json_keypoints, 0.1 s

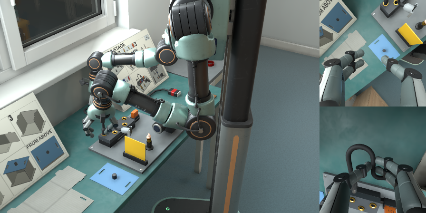R 497 -211 792, 9 12 -99, -22 -97 -13, 3, tips 0 -9 145, 12 11 146, -12 11 147. L 372 181 962, 21 -24 -95, -94 -32 -13, 34, tips 0 26 145, 12 -25 147, -12 -25 147. Base. Camera 66 1192 1744, 8 -83 -55, -100 -9 0
{"right": {"points": [486.3, -224.9, 911.0, 499.2, -199.7, 793.8, 494.0, -222.4, 790.7], "thumb": [0.0, -9.3, 144.9], "index": [11.5, 11.3, 145.9], "middle": [-11.5, 11.3, 146.9]}, "left": {"points": [346.6, 210.0, 1075.4, 346.6, 171.9, 958.4, 397.6, 189.5, 965.3], "thumb": [0.0, 26.2, 145.4], "index": [11.5, -25.2, 146.7], "middle": [-11.5, -25.4, 146.6]}, "base": [0.0, 0.0, 0.000]}

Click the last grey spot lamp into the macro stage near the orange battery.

{"right": {"points": [473.8, -213.9, 927.9, 497.7, -182.0, 814.3, 496.9, -201.6, 810.4], "thumb": [0.0, 14.6, 131.0], "index": [11.5, -7.8, 137.3], "middle": [-11.5, -10.4, 136.2]}, "left": {"points": [359.0, 205.4, 1073.8, 354.8, 154.6, 961.8, 401.6, 182.1, 960.8], "index": [11.5, -25.5, 146.7], "middle": [-11.5, -25.9, 146.6]}}
